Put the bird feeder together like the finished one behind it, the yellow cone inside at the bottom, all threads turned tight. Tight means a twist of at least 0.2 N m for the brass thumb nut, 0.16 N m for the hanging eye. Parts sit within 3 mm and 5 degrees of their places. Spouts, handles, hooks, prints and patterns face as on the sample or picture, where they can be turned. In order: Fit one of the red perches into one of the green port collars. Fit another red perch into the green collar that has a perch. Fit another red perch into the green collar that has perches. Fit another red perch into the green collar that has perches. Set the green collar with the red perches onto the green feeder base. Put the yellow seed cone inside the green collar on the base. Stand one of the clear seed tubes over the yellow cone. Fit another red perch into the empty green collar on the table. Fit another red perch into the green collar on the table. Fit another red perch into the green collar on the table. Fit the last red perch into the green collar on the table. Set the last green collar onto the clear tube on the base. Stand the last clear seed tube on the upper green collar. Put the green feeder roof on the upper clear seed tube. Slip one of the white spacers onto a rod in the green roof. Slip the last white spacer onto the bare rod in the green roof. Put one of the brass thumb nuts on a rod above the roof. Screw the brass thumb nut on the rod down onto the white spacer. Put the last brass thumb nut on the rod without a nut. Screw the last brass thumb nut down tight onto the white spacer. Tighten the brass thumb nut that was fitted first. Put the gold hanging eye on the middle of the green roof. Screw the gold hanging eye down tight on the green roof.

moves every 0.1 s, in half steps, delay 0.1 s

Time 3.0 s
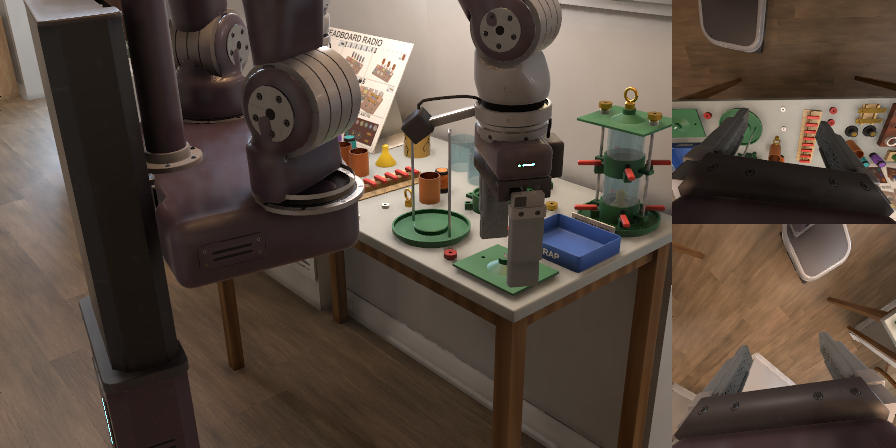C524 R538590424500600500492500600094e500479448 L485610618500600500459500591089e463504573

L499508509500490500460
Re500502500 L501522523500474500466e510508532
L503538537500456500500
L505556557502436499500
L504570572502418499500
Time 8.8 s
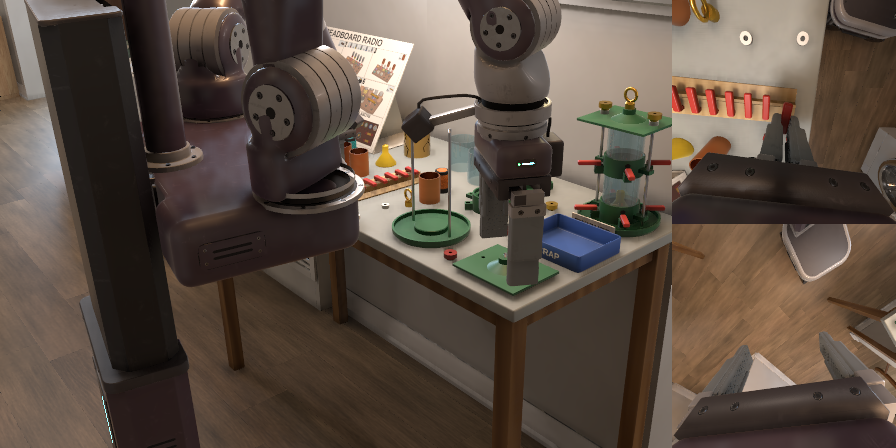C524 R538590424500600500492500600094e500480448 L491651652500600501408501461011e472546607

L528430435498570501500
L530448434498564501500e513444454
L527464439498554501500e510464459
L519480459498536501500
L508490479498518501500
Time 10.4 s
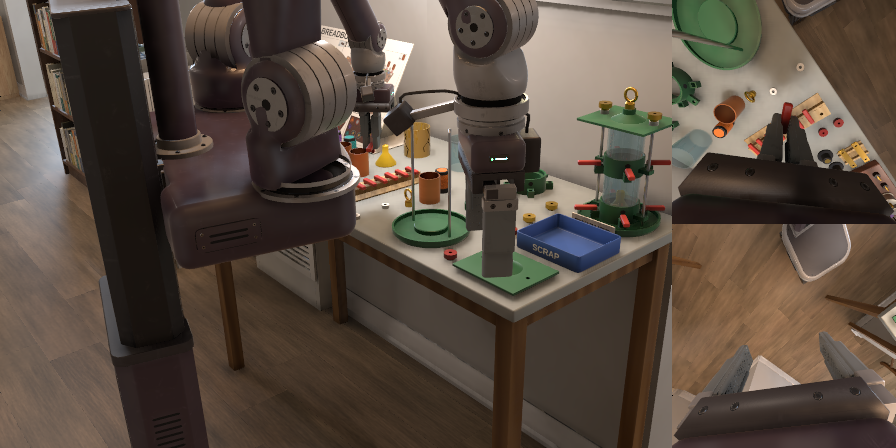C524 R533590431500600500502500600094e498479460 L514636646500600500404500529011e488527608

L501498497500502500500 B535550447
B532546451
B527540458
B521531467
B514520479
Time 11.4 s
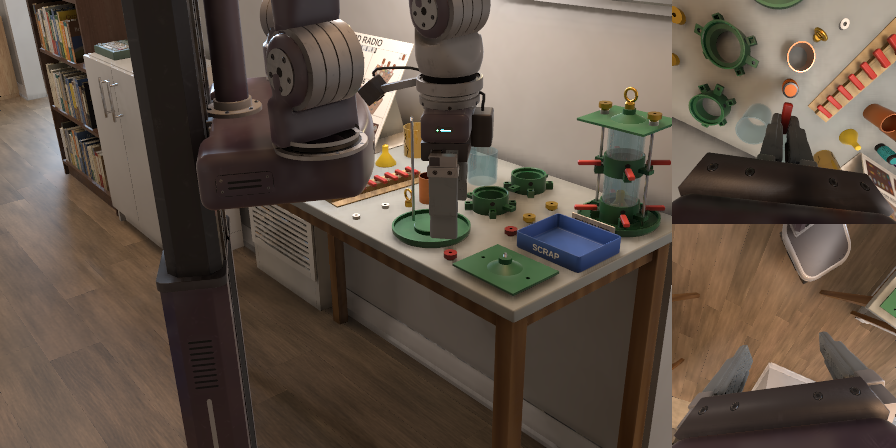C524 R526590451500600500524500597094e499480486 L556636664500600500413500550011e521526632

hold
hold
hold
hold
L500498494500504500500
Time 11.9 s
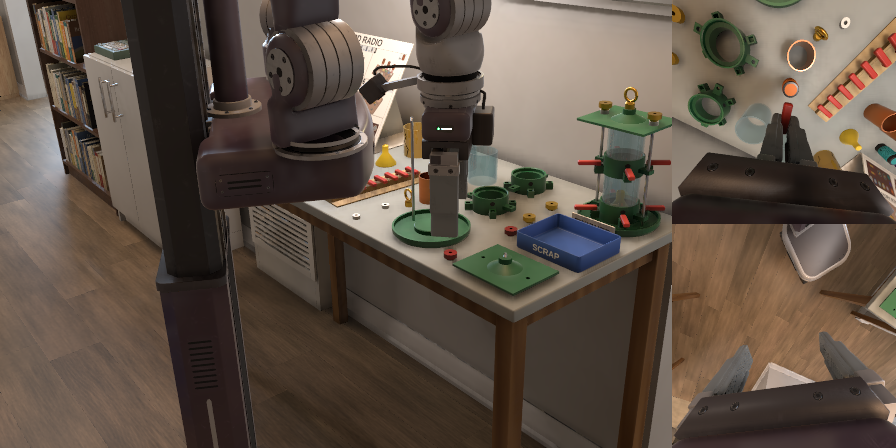C524 R527590452500600500524500597094e499480487 L556636665500600500413500550011e522527633

L503500491500508500500
L509504476500522500500
L516506457500538500500
L525508433500558500500
L535512416499574498500
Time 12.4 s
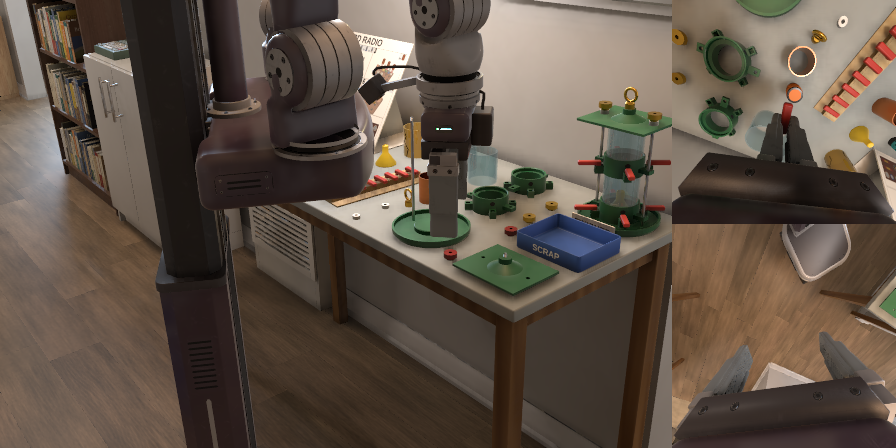C524 R527590452500600500524500597094e499480487 L558637659500600500422500563011e523527630

L538518406499584498500
L539522408497588499500
L532532421498580501500
L523542440498568501500
L514546464499546498500
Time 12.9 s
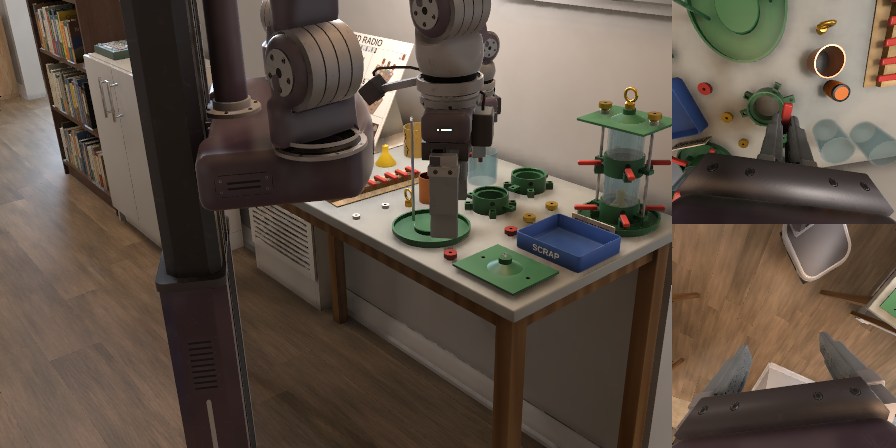C524 R527590451500600500524500597094e499480487 L566642639500600500478500598011e531529619

L507544483499526498500
L503534495
L498522501
L498510501
L497504499
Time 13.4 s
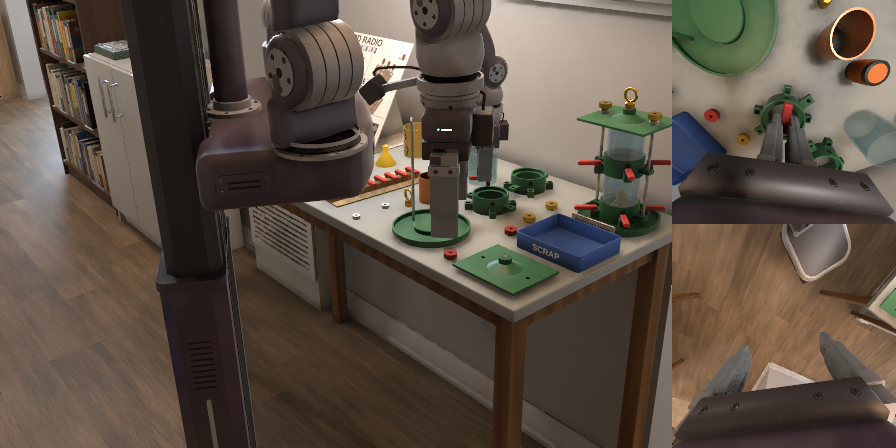C524 R527590452500600500524500597094e499480487 L569653632500600500508500600011e535537617

hold
L498500501
hold
hold
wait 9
L486500502
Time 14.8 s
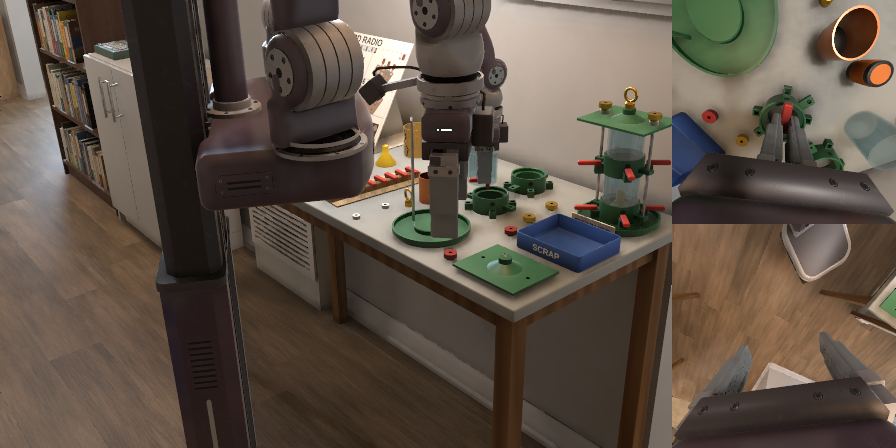C524 R527590452500600500524500597094e499480487 L569654632500600500508500600011e535537617

L473500502
L467500502
L467500502
L467502502
L473502500
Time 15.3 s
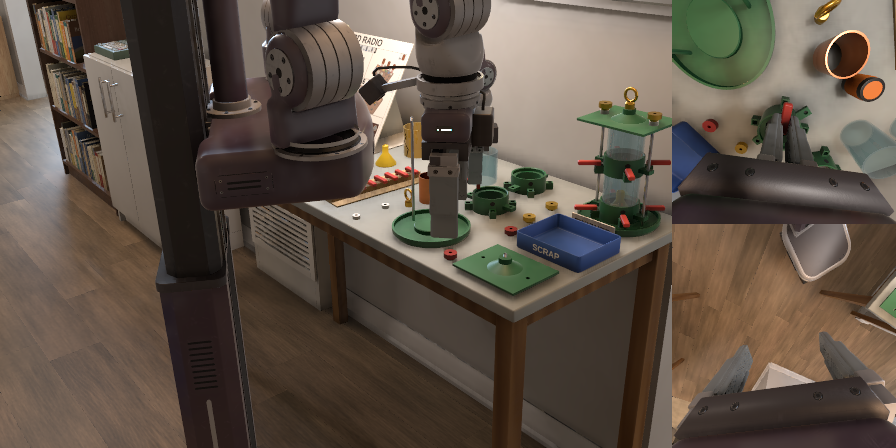C524 R527590452500600500524500597094e499480487 L563654632500600500508500600011e532536618

L479502500
L487504500
L494512500
L496522501
L498526501
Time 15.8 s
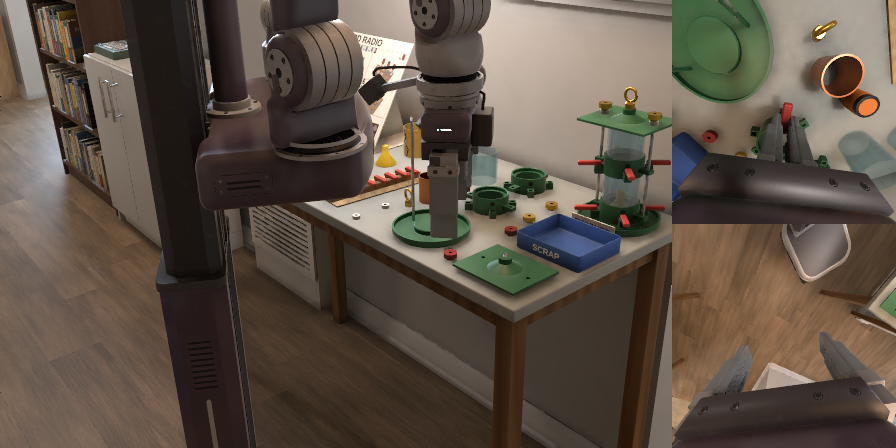C524 R527590452500600500524500597094e499480487 L559656633500600500508500600011e531536619

L500524500
L500518500
L498514501
L498510501
L500508500
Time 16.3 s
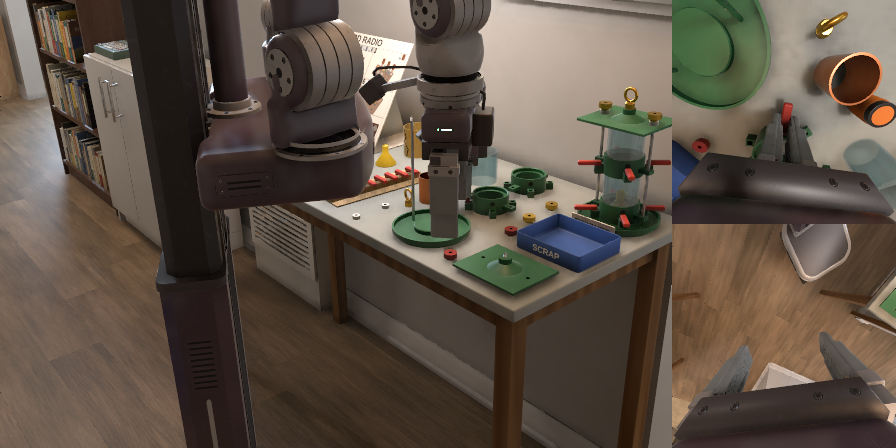C524 R527590452500600500524500597094e499480487 L559662633500600500508500600011e532541620

L497506499
hold
hold
L498512501
L497524499
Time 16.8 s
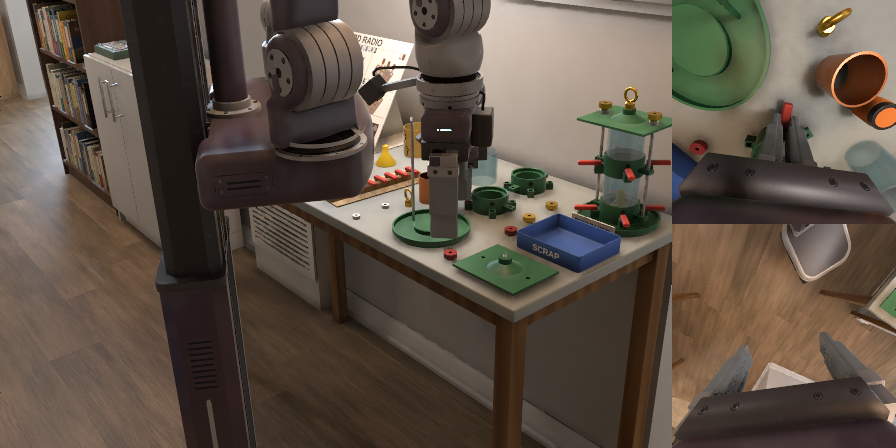C524 R527590452500600500524500597094e499480487 L559663633500600500508500600011e533542620

L498524501
L498518501
hold
hold
hold
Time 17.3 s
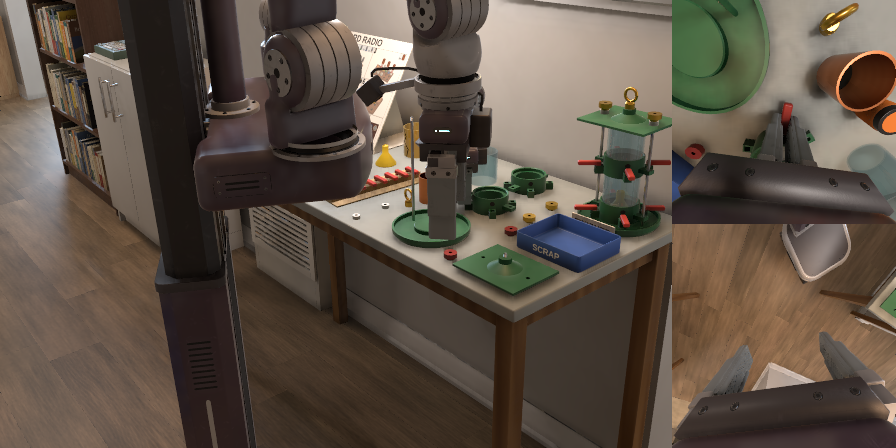C524 R526590451500600500524500597094e499480486 L559666633500600500508500600011e533545620

L498516501
L498518501
L498520501
hold
L498522501
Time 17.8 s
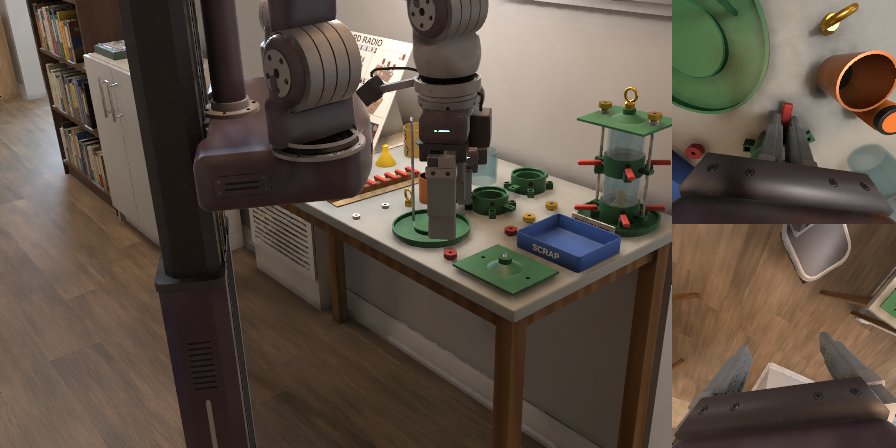C524 R526590451500600500524500597094e499480486 L559666633501600500508500600011e533545621

hold
hold
L498510501
L498502501501500502510e496502495
L498500501e494502495
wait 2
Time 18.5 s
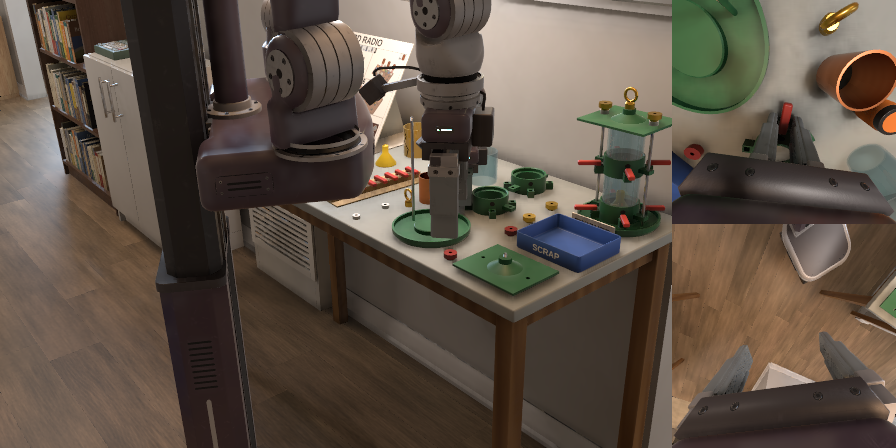C524 R527590452500600500524500597094e499480487 L559666633500600500508500600021e533545620

L497496499
L497492499
L498484501
L494462502500504500500
L487440504500510500500
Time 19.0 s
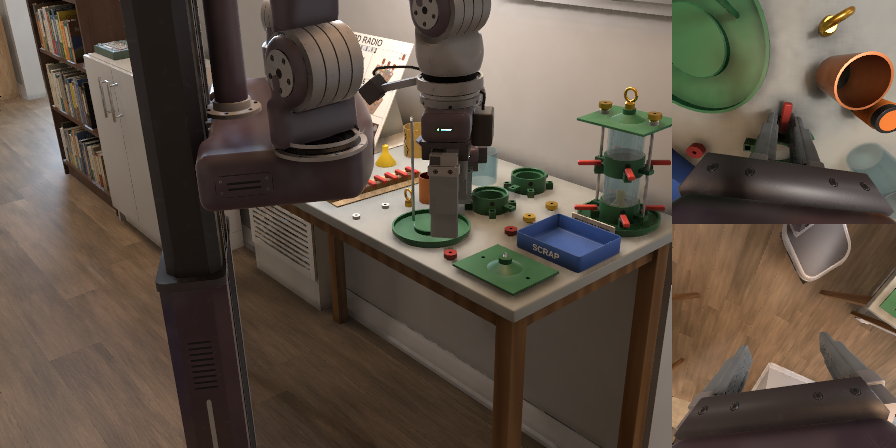C524 R527590452500600500524500597094e499480487 L559664633500600500508500600021e532543620

L464424511500522500500
L438420522500534500500
L408436533498544501500
L383460543499548503500
L372482546501550502500
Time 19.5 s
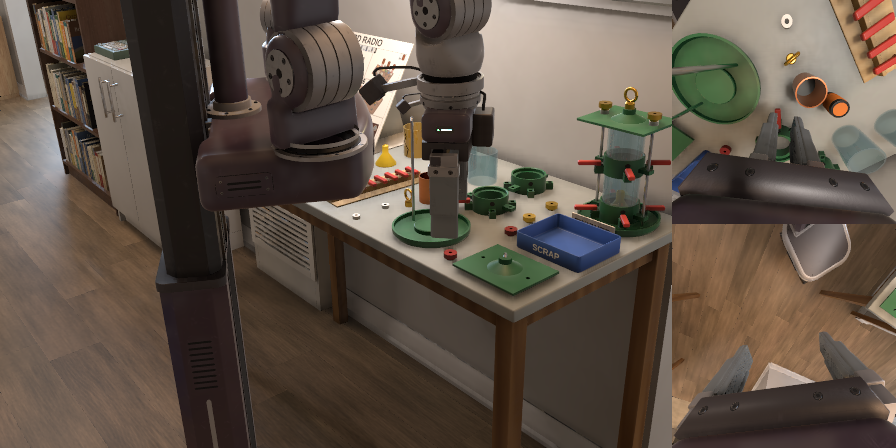C524 R527590451500600500524500597094e499480487 L547646637501600500531500595021e521526621

L366496548501552502500
L367502550501552504500
L369508549501550504500e425500540
Re499500503 L381528543501546504500e431522540
Re500498500 L400546535503542501500e442540541
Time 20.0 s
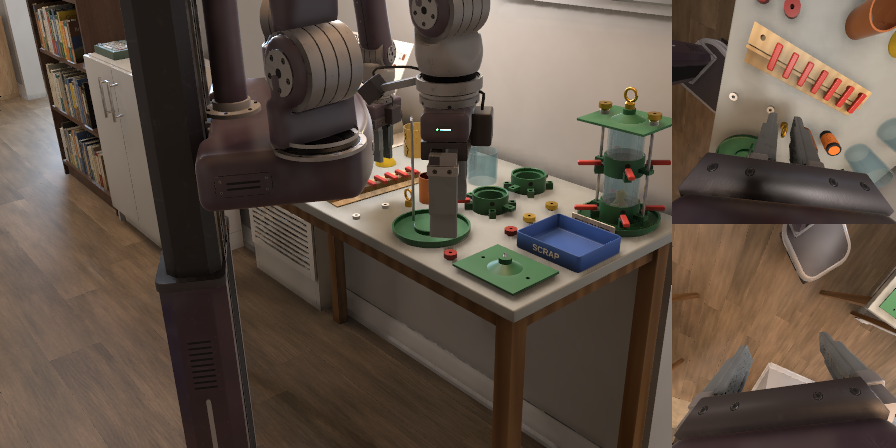C524 R527590452500600500524500597094e499480487 L513645651501600500571500571021e501521632

L431554526503532501500
L459556515501520504500
L481544508501510504500
L492528502
L498514501
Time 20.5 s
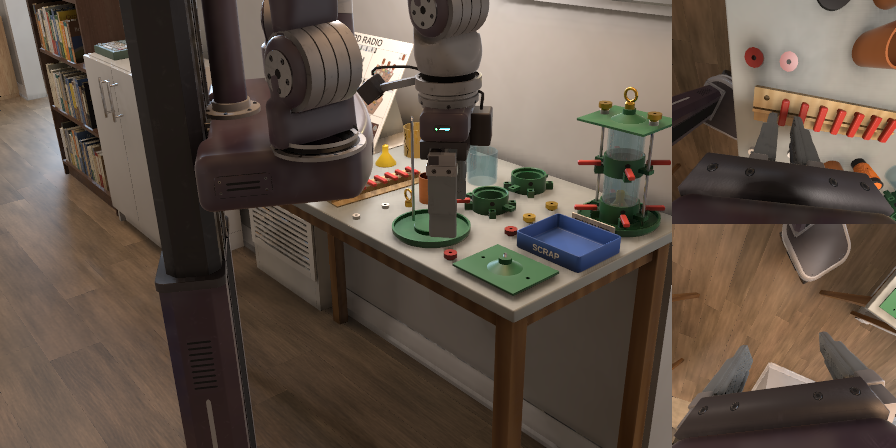C524 R527590452500600500524500597094e499480487 L497658657500600500586500551021e493532641

L500508500
hold
hold
hold
hold
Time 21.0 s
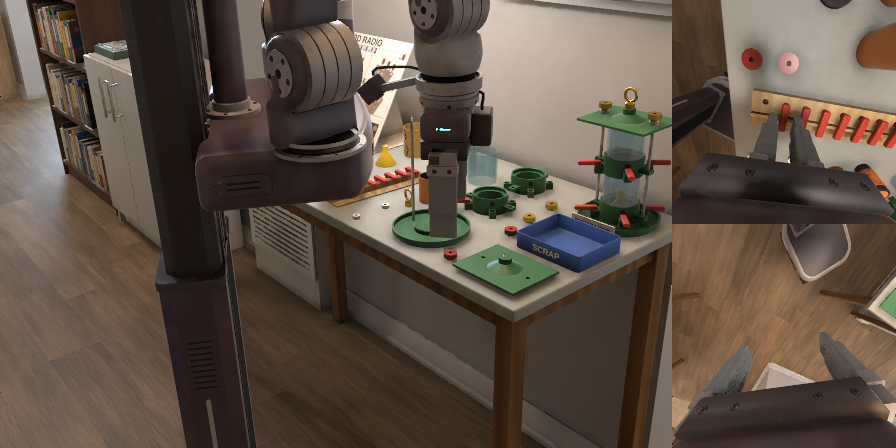C524 R527590452500600500524500597094e499480487 L497660657499600500586500551021e493535642

hold
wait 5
L497502503499500498500
L494504508
L494504508
L495506506
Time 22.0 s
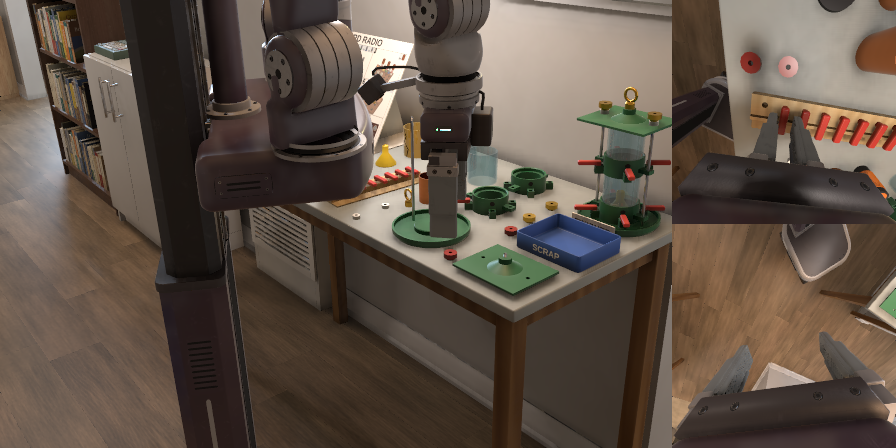C524 R527590452500600500524500597094e499480487 L496661658500600500586500551021e492535643

L497516503
L500522500
L500516500
L500506500
hold
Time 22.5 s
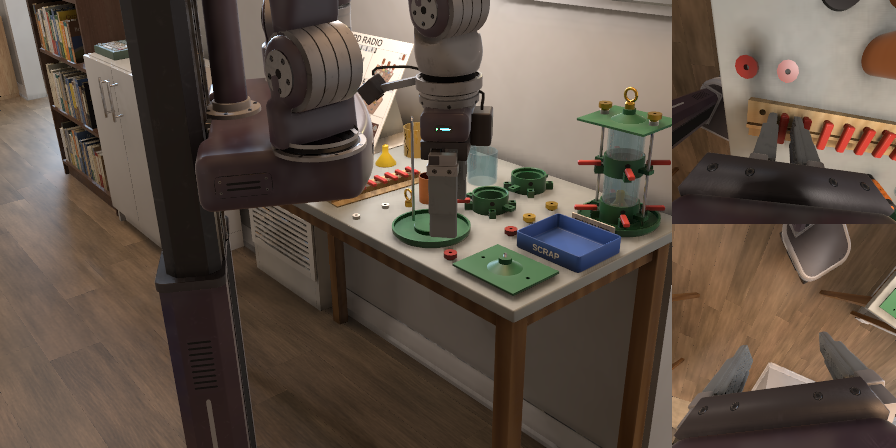C524 R527590452500600500524500597094e499480487 L496665659500600500586500551021e492539645

L499500498
L500500500500500500479
hold
hold
hold
hold
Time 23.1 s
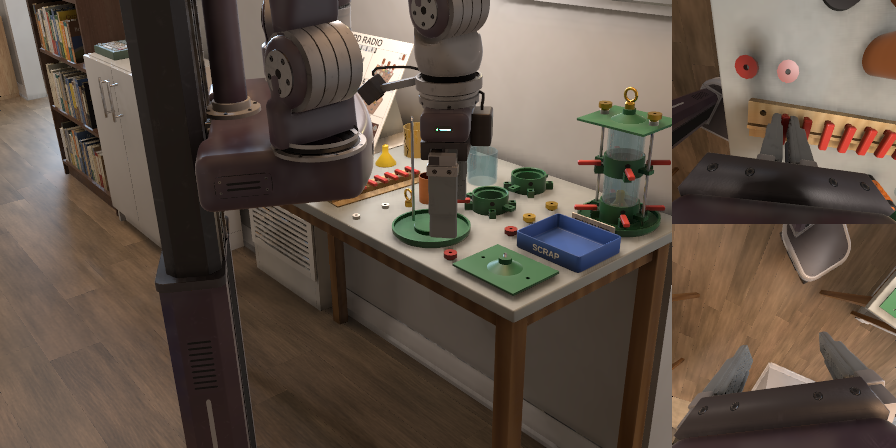C524 R527590452500600500524500597094e499480487 L496665659500600500586500551011e492539645

hold
L500494500
L499484498
L501464497
L505442496500502500500
L521422487500508500500
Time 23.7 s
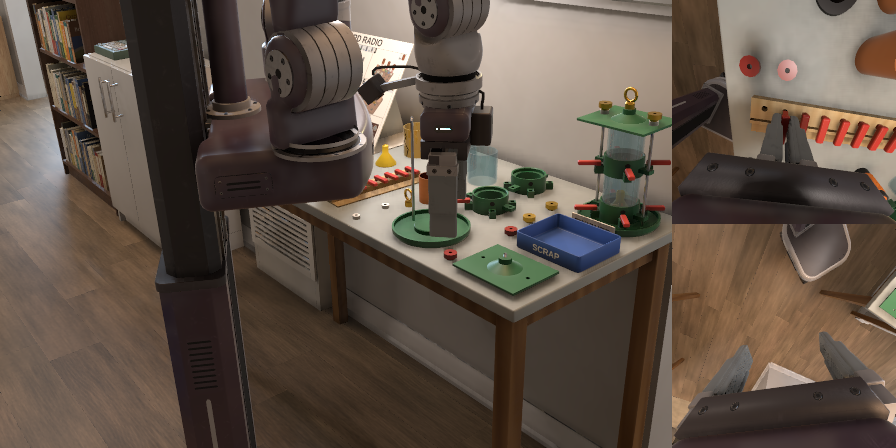C524 R527590452500600500524500597094e499480487 L496660659500600500586500551011e492536644

L540412475500516500500
L571422459498522501500
L595442447497524499500
L611466440497524499500
L620482435497524499500
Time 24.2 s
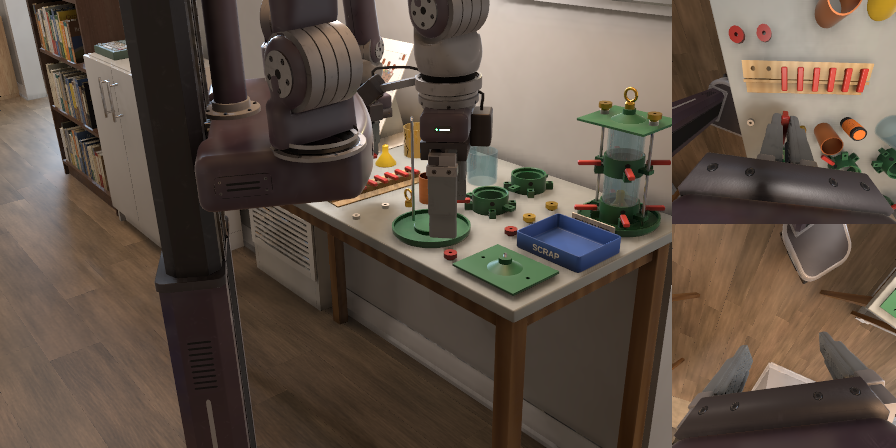C524 R527590452500600500524500597094e499480487 L512641649500600501593500536011e500518631

Re500498500 L624492434497526499500e567504448
L623498432497526497500
L622502428497524497500
L621504431497524497500
L619510432499524498500
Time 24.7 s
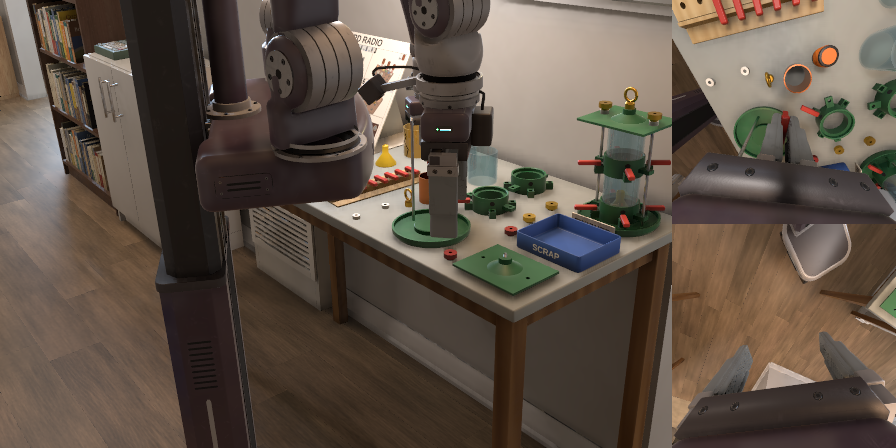C524 R527590452500600500524500597094e499480487 L544640632499600501599501514011e518519618

L616520435499524498500
L599542442497522497500
L580560454497520497500
L552566471499514498500
L527558485499508498500
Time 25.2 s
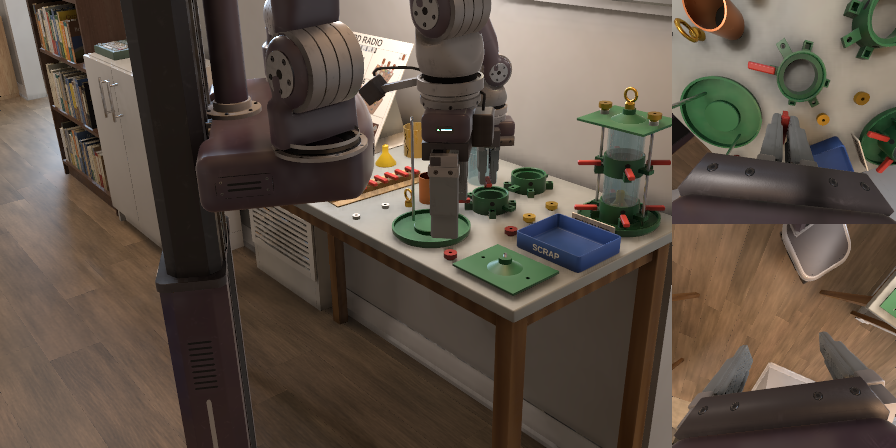C524 R527590451500600500524500597094e499480487 L570650617499600500600501495011e535531609

L508542493
L501526497
L500514500
L500508500
hold
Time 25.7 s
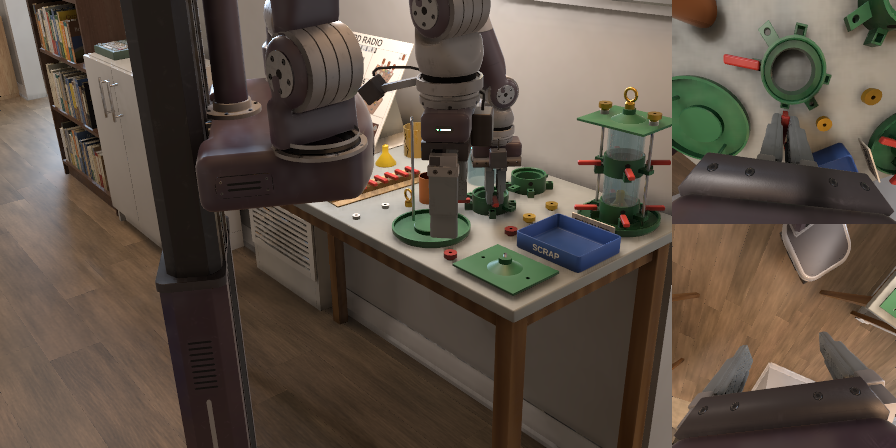C524 R527590452500600500524500597094e499480487 L572659616500600500600500493011e539540608

hold
hold
hold
hold
L496498501
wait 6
L497500505500502500500
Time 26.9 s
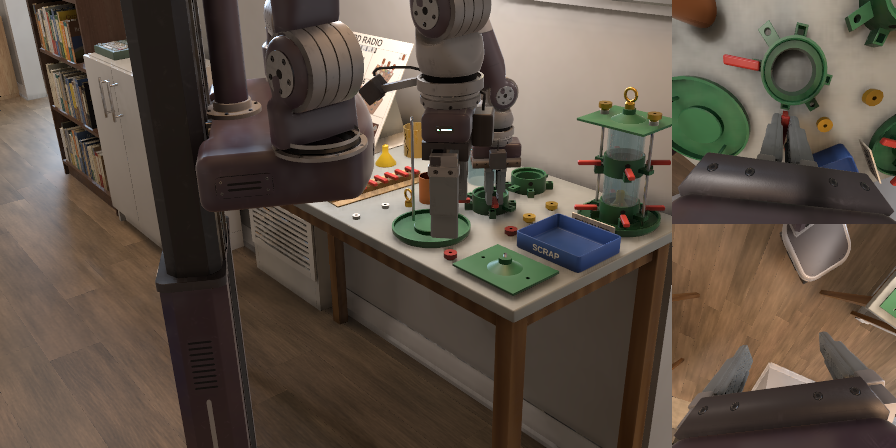C524 R527590452500600500524500597094e499480487 L572659616500600500600500493011e539541608

L497504509
L497506511
L499508509
L499508504
L498510501
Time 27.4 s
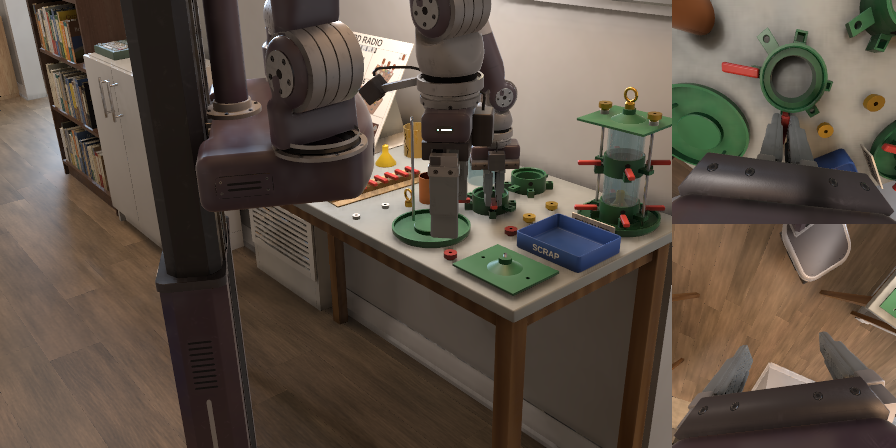C524 R527590452500600500524500597094e499480487 L571661618500600500600500492011e539542609

L498510501
L498508501
L498506501
hold
hold
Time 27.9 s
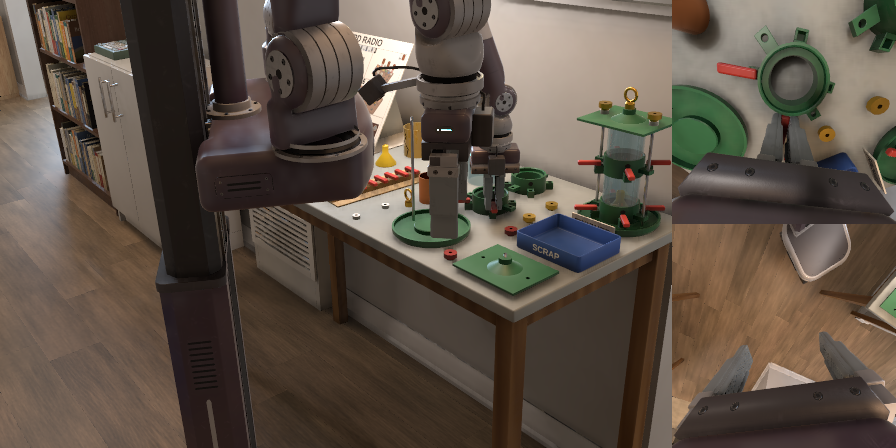C524 R527590451500600500524500597094e499480487 L572663618500600500600500492011e540544610

hold
L498512501
L497524499
L498524501
L498518501
L498514501
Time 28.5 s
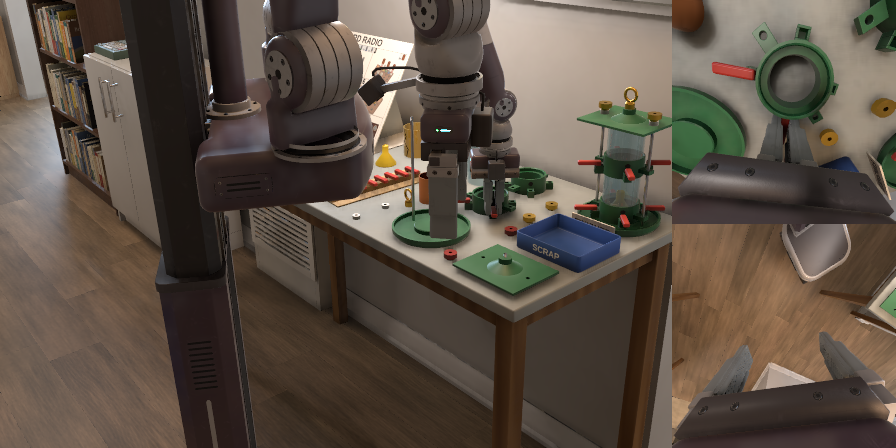C524 R527590451500600500524500597094e499480487 L572666618500600500600500492011e541547610

hold
hold
L498506501
L498500501497502499510
hold
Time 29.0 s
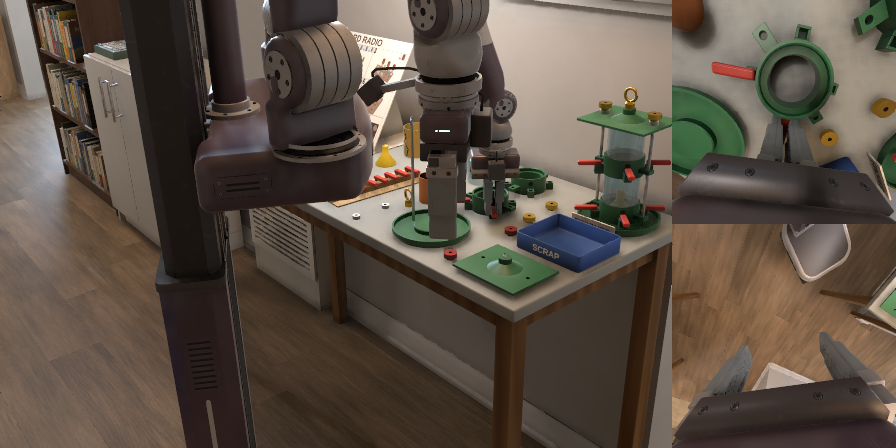C524 R527590451500600500524500597094e499480486 L572666618500600500600500492011e541547610

L498498501500500500500
hold
hold
L497494499
L498484501
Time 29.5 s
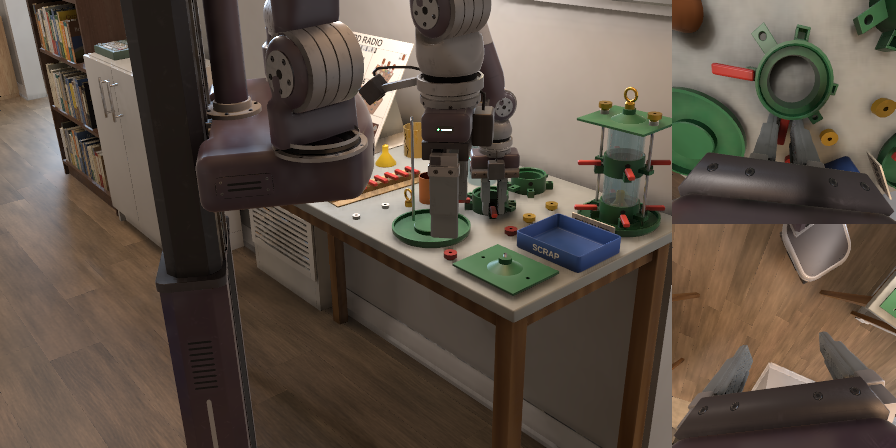C524 R527590451500600500524500597094e499480487 L572666618500600500600500491021e540546610

L494464502500498500500
L487442506500496500500
L466426519500488500500
L443420532500482500500
L415434550498476501500
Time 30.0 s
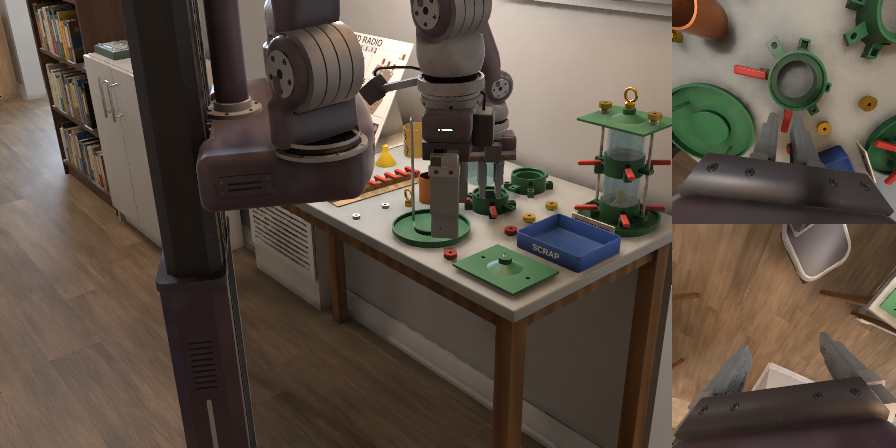C524 R527590451500600500524500597094e499480487 L569654620501600500600499496021e536535610

L396456562499474503500e432450538
L383478570501472502500
L380490573501472502500
L378498574501472502500
L378502572501472502500
